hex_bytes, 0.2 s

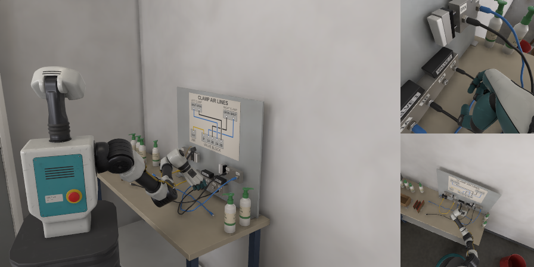R 0 720 1606, 21 85 48, 70 21 -68, 14, tips 17 26 107, 17 67 108, 7 43 74, -10 40 66, -21 39 60. Base. Camera 809, 0 26 97, 100 0 0

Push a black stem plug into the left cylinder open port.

7356C58338CB7B7680DAB800800800800800800800800800800800800800800800800800800
